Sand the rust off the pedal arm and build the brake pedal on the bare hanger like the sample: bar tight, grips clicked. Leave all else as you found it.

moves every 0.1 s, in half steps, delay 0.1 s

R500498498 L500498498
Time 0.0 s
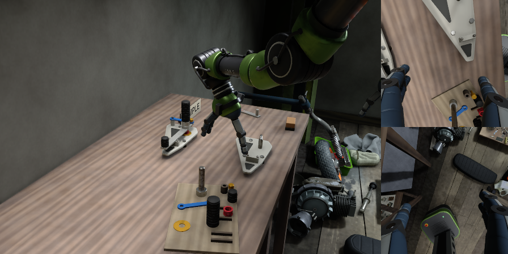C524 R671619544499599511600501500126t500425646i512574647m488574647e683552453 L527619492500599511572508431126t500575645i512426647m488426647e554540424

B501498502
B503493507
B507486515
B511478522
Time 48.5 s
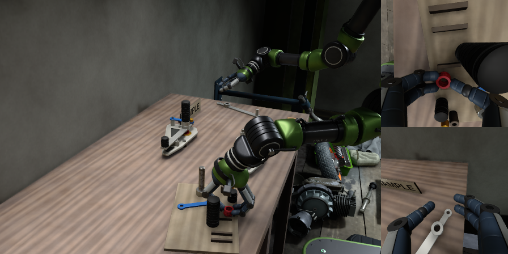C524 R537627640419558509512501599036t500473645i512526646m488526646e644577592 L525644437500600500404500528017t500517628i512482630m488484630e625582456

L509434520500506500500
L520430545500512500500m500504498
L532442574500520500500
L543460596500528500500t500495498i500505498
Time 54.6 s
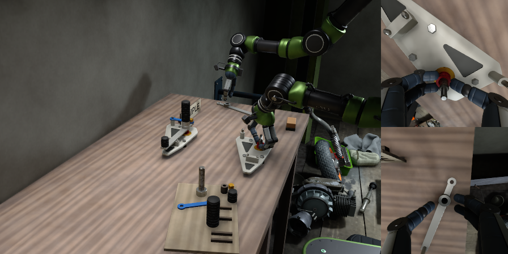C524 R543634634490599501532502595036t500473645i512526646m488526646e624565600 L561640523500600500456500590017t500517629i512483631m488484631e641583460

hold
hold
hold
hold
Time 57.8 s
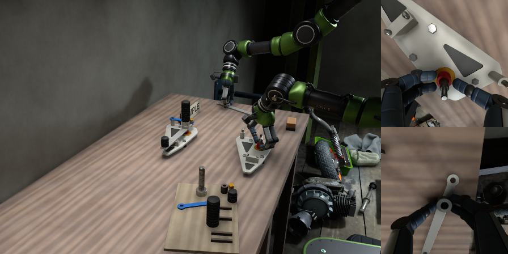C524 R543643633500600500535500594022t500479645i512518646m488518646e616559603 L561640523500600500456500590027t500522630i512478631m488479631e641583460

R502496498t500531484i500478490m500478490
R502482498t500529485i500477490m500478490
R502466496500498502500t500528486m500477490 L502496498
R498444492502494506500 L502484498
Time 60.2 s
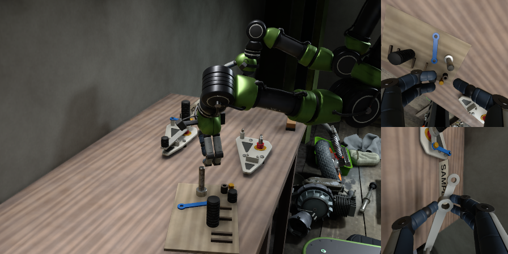C524 R535607593429570510432429516019t500481644i512518646m488518647e643580573 L511616454501600501478499597028t500523630i512478631m488478631e600574453

R517502447551448491500 L468556452498506502500
R517502447551446489500t500527487m500475488 L485582475
R517502447549446486500 L495588490
R515502447547446484500 L500576498
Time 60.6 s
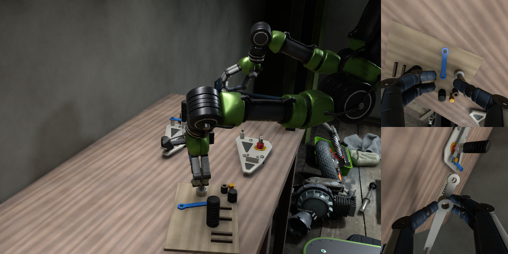C524 R537607583431571509430435471019t500481644i512518646m488517646e646581569 L505627446501600500481500598028t500523630i512478631m488478631e592570449

R515502447547446482500 L502554502
R513500445545444482500 L502528502
R513498443543442480500
R511496442541442480500
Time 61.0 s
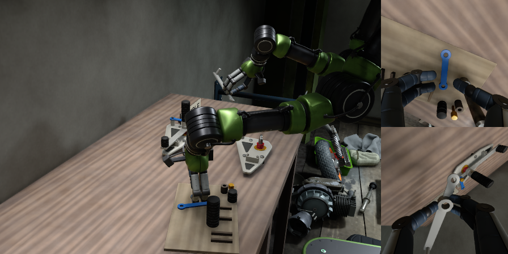C524 R539608573436577506441456432019t500481644i512518646m488517646e647581566 L505637446500600500481500598028t500523630i512478631m488478631e592569449

R509496440539442480500
R507494440537442480500
R505492438535440478500
R505490438533438478500
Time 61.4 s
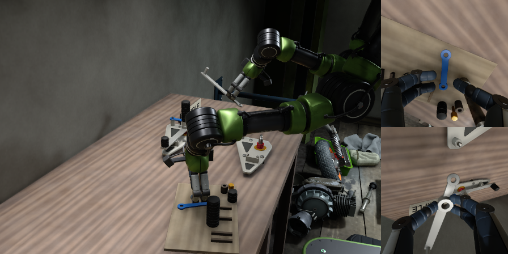C524 R541608561447585503470485406019t500481644i512518646m488517647e646581562 L505637446500600500481500598028t500523630i512478631m488478631e592569449

R505490438531438478500
R507494440529436479500
R509496442525436479500
R511498442523434479500
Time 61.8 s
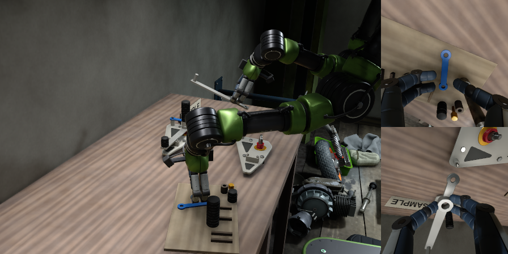C524 R541607551458591501504503400019t500481644i512518646m488518647e645580559 L505637446500600500481500598028t500523630i512478631m488478631e592569449

R515500445521434479500
R519506447519432479500
R523512449515432479500
R526516453513432481500
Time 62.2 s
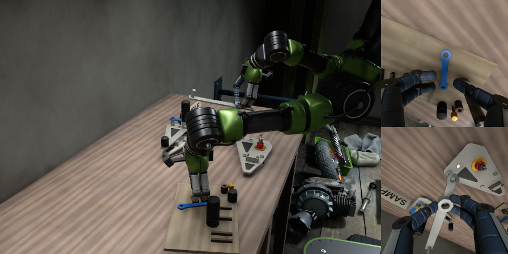C524 R544609539474596498549512414019t500481644i512518645m488518647e645580557 L505637446500600500481500598028t500523630i512478631m488478631e592569449

R530520455509430480500
R534524458507430482500
R538530460503430482500
R540534462501430484500
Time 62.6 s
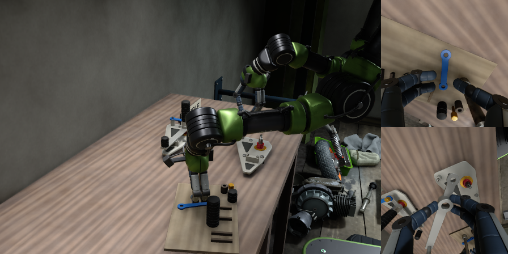C524 R550614531488599495582507443019t500481644i512518645m488518647e648581558 L505637446500600500481500598028t500523630i512478631m488478631e592569449

R542536464497430484500t500526488i500478491m500474487
R540534468495432486500
R537532472493440488500
R529524479494454492500
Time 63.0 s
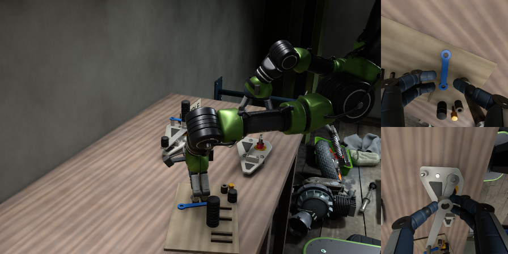C524 R557620525501600491598497482019t500481644i512518645m488517646e652582560 L505637446500600500481500598028t500523630i512478631m488478631e592569449

R523518485494468494500
R514508493496482498500
hold
hold
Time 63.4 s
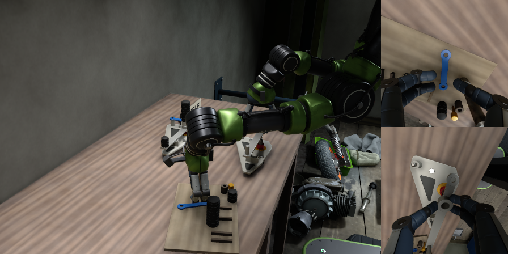C524 R560623522506599490600494496019t500481644i512518645m488517646e653582561 L505637446500600500481500598028t500523630i512478631m488478631e592569449

R502498502496500500500
hold
hold
hold
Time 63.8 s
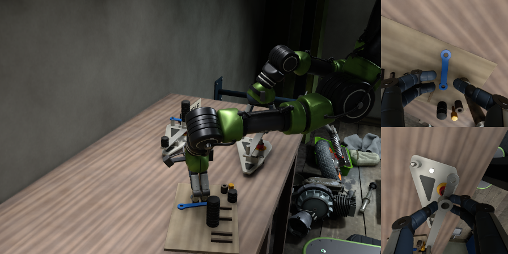C524 R560623523506599489600493497019t500481644i512518645m488517646e653582561 L505637446500600500481500598028t500523630i512478631m488478631e592569449

hold
hold
R504496502 L504496502
L504496504
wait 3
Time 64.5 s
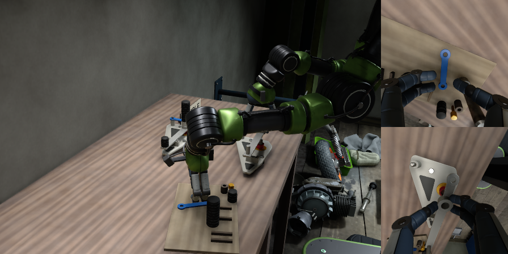C524 R560623523506599489600494497019t500481644i512518645m488517646e653582561 L505637446500600500481500598028t500523630i512478631m488478631e592569449

R504498504496500504500
R506500504494500506500
R506506504494502506500
R506510502
R504516502
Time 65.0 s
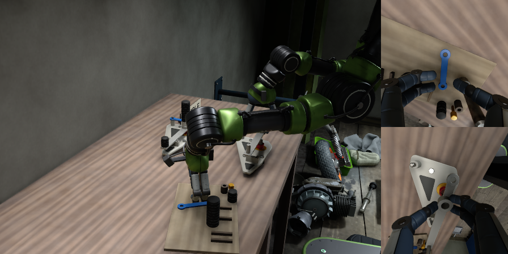C524 R560624523504599486600496496019t500481644i512518645m488517646e655582562 L505637446500600500481500598028t500523630i512478631m488478631e592569449

R502518502498500502500
R502520502i500479492m500474486
R502520502
R504520500
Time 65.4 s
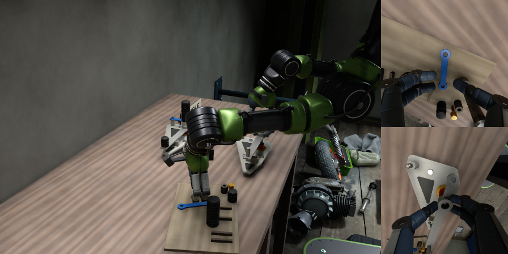C524 R560628523503599486600496496019t500481644i512518645m488517646e656582562 L505637446500600500481500598028t500523630i512478631m488478631e592569449

R504518500
R502516500
R502512502
R502510502
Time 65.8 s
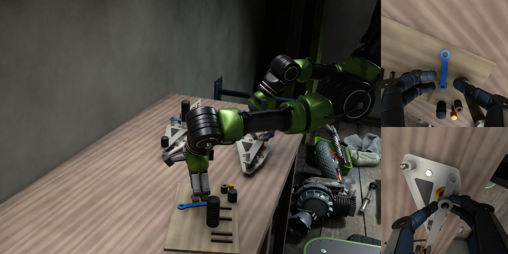C524 R561631523503599486600496496019t500481644i512518645m488517646e657583562 L505637446500600500481500598028t500523630i512478631m488478631e592569449

R502508502
hold
hold
hold
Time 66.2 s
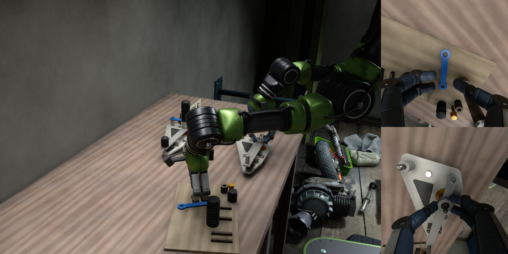C524 R560633523503599486600496496019t500481644i512518645m488517646e657583562 L505637446500600500481500598028t500523630i512478631m488478631e592569449

hold
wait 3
L502510498t500495500i500505500m500505500
L502524496500498500500
L502536494t500497500i500502500m500502500
